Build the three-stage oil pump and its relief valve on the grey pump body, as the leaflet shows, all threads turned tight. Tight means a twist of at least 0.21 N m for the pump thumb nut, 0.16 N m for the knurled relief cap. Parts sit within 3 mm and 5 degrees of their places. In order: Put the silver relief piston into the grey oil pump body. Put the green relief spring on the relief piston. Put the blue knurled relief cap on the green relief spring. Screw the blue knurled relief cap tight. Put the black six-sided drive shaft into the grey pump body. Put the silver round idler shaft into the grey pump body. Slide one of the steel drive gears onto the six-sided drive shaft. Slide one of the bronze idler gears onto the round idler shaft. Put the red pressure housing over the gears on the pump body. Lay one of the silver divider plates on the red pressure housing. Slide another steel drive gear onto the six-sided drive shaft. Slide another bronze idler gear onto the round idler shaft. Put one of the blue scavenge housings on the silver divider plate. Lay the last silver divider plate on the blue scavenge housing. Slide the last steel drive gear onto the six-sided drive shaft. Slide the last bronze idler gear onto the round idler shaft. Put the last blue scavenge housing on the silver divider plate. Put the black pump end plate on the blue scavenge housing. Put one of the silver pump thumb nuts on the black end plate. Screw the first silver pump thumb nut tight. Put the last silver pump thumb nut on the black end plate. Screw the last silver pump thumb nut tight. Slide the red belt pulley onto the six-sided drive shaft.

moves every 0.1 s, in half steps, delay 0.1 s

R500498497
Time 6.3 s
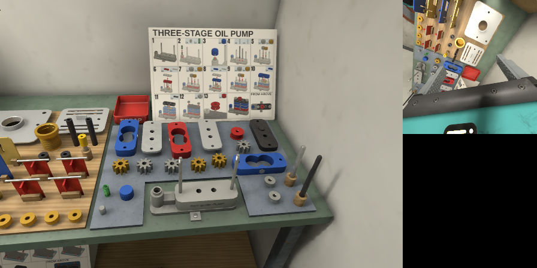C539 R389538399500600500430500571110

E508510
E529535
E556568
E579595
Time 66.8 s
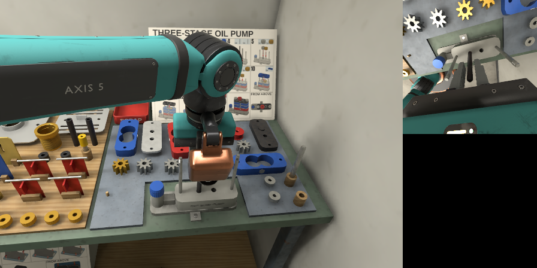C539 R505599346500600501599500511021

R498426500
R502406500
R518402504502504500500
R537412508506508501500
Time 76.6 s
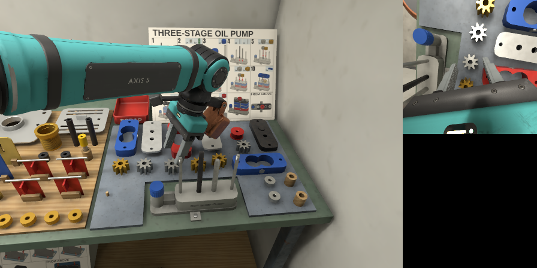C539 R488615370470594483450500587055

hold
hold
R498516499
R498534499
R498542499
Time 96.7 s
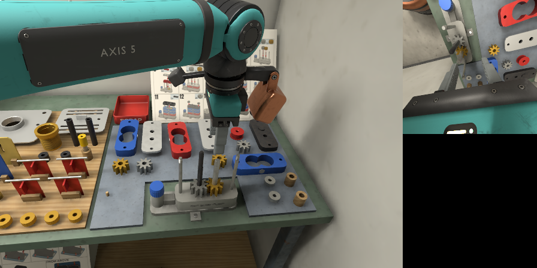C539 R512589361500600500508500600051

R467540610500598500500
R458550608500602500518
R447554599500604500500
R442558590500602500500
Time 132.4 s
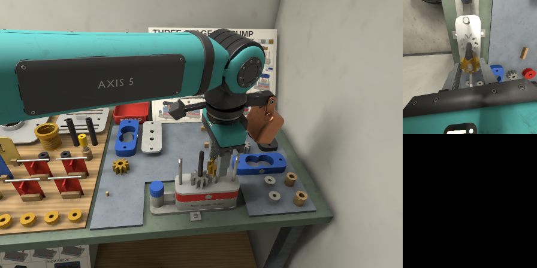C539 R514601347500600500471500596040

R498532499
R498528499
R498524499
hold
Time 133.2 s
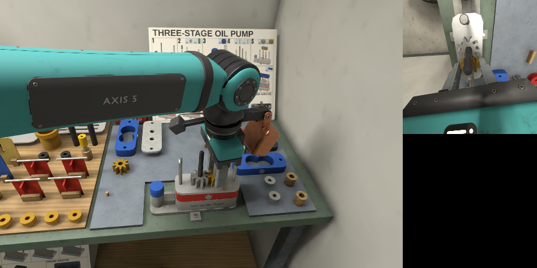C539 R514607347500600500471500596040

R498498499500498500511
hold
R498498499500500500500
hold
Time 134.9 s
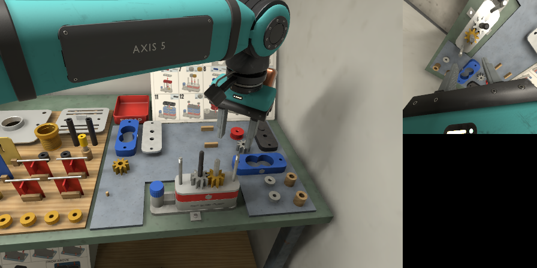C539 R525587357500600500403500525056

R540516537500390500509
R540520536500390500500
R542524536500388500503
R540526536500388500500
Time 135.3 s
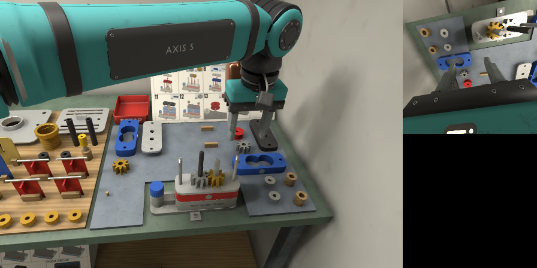C539 R533591364500600500410500457063

R540530536501388498500
R539534537501388498500
R540540536500388500500
R541550536500390500500
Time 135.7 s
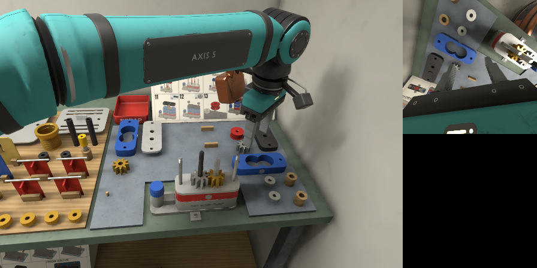C539 R540598370500600500458500409063

R539558535500396500500
R529568528500414500500
R522570520500434500500
R513562511500460500500
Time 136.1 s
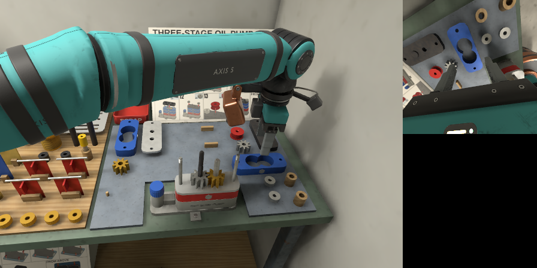C539 R546610375500600500508500400063

R506546506
R500526502
hold
hold
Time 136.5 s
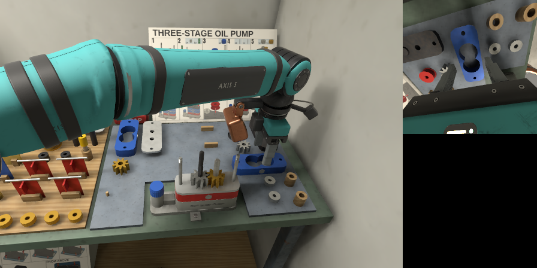C539 R546615376500600500512500401063

hold
R498508498
R498520498
R498532500500498500500
R498536500
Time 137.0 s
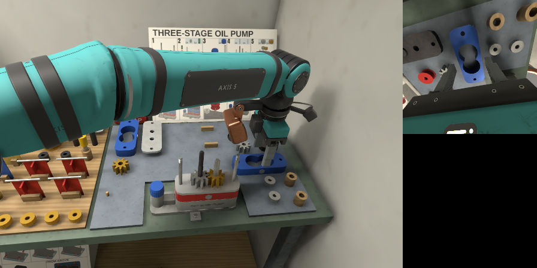C539 R546618375500600500512500401063

R498532500
R498522500
R498512500
hold
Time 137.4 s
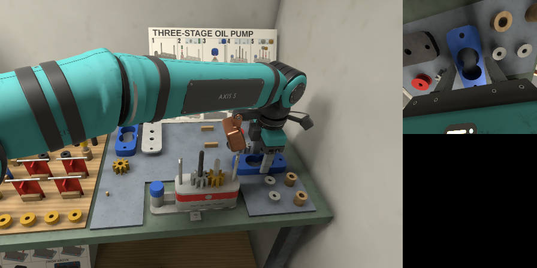C539 R546623376500600500513500401063

hold
hold
R498496498500500500482
hold
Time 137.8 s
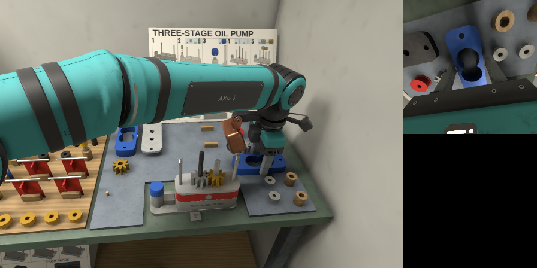C539 R546624376500600500513500401055

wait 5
R498496500
hold
hold
R496474499500502498500
R494448497500506500500
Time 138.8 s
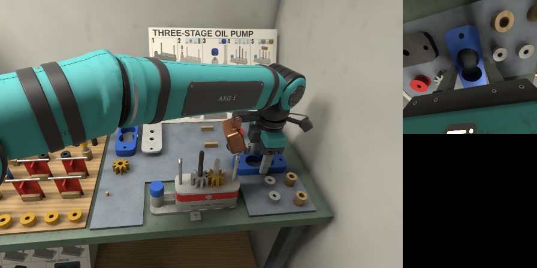C539 R546623376500600500513500401056

R489410493500522500500
R482384486500542500500
R470376477500570500500
R458382470500592498500
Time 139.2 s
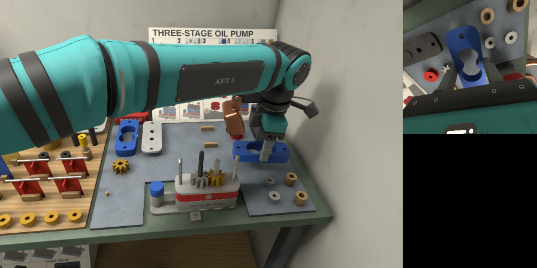C539 R544606373500600500490500401056

R454402465500606500500
R453418463500610500500
R452436463500612500500
R451444464500612500500
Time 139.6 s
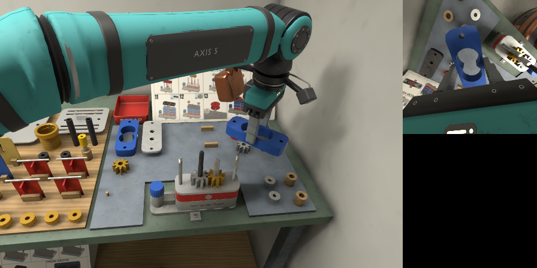C539 R535590366500600500424500435056

R451452464501612499500
R452456464501612498500
R452460462500612500500
R452464462500612500500
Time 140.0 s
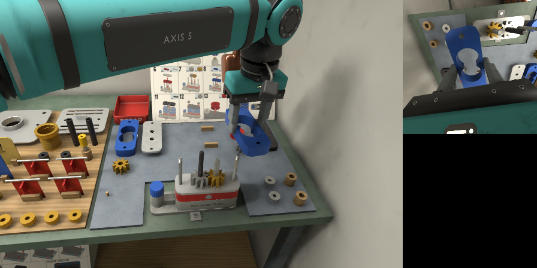C539 R526583360500600500400500499056

R451466463502612500500
R451468464502612500500
R451474463500612500500
R452478463500612500500
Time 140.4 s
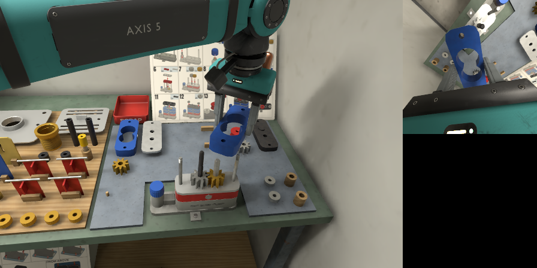C539 R519578354500600501418500557056

R456488465500606500500
R459498467500598500500
R464516472500584500500
R469532477500568500500
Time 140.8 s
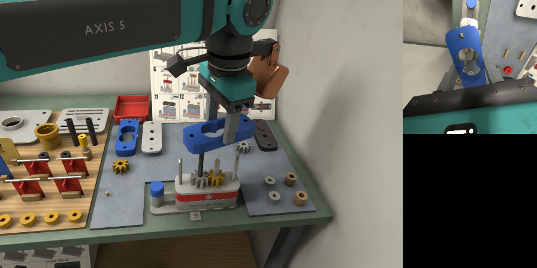C539 R512579348500600500466500594056

R478540484500544500500
R489536493498524500500
R494522497
hold
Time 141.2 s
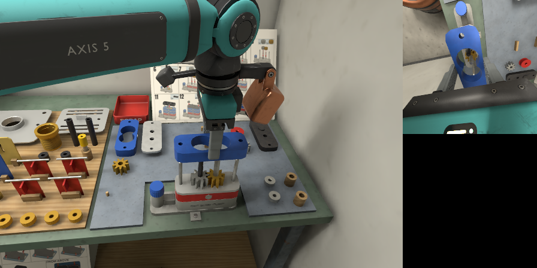C539 R509586347500600500487501599056

hold
R498496498502500500500
hold
hold
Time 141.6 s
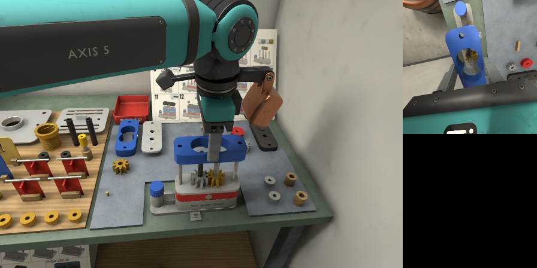C539 R509586347500600500487500599056

R498500500
R498506500
R498512500
R498512500
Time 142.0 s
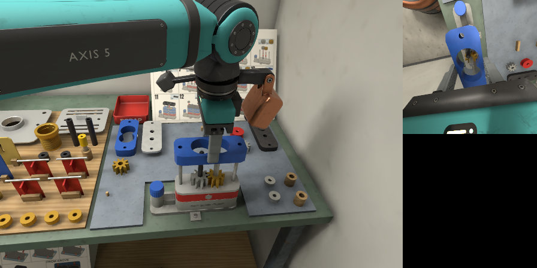C539 R509587347500600500487500599056

hold
R498500498
hold
hold
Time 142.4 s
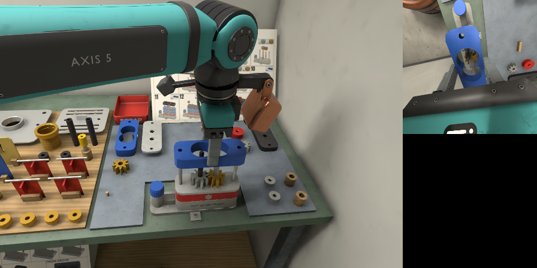C539 R509589346500600500487500599056

R498496500
hold
hold
R498498500
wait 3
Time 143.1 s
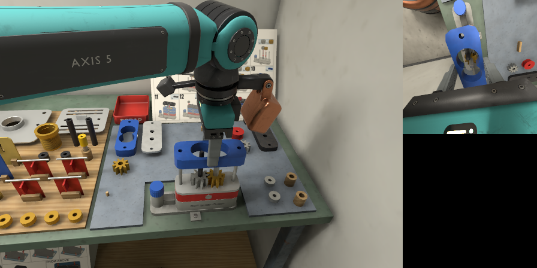C539 R509589347500600500487500599056

R498508500
R498524500
R498544500
R498554500
R500558500
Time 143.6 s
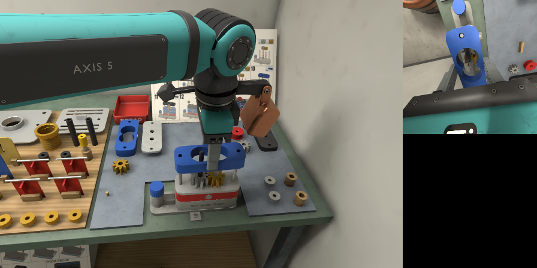C539 R509596347500600500487500599055

R498548500
R498538500
R498536500
R498532500
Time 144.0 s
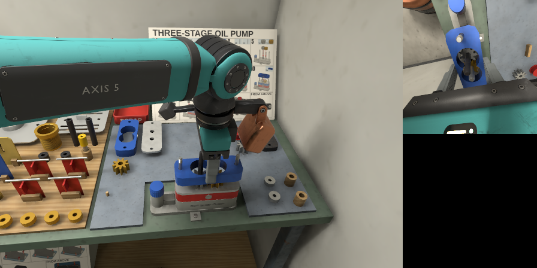C539 R509603347500600500487500599056

R498524500
R498512500500500500500
hold
hold
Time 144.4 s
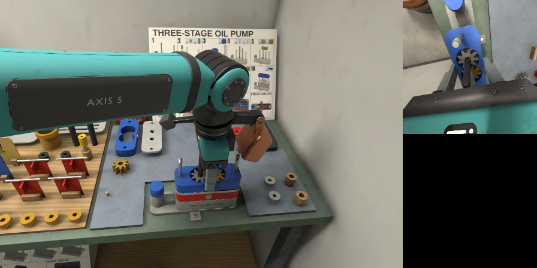C539 R509608347500600500487500599056

R498496500500500500500
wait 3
R498498500500500500510
hold
hold
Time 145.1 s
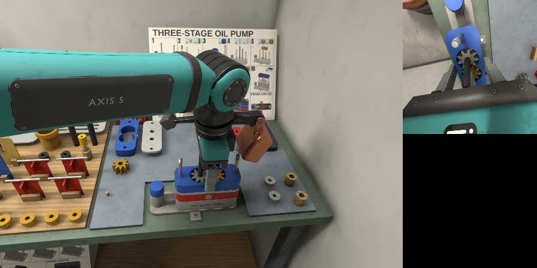C539 R509608347499600500487500599066

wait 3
R498498498500500498500
hold
R498496498
hold
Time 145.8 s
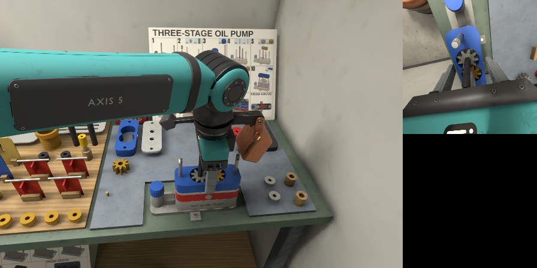C539 R509608347500600500487500599066

hold
R498498498
hold
R498484498
R500464500
R498430500
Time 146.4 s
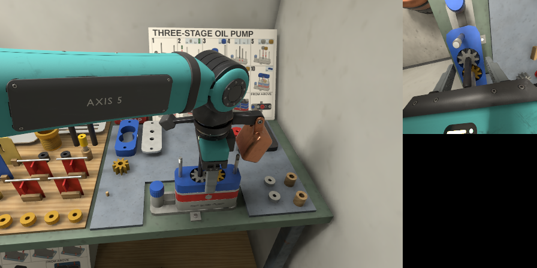C539 R509605346500600500487500599066

R496402501500498500500
R488394513500488500500
R478406527500474500500
R460438551500456500500
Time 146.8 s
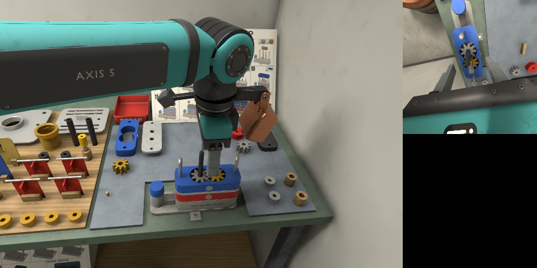C539 R508590348500600500483500599066

R443466572500438500500
R430498591500422500500
R421522605500410500497
R415538611500404500500
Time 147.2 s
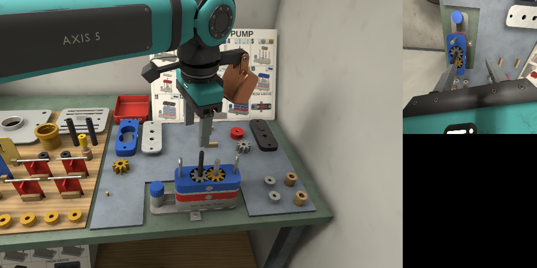C539 R499585361501600500447501585065

R410544615502402501500
R412550613501402501500
R414556610501404502500
R422566601501412502500
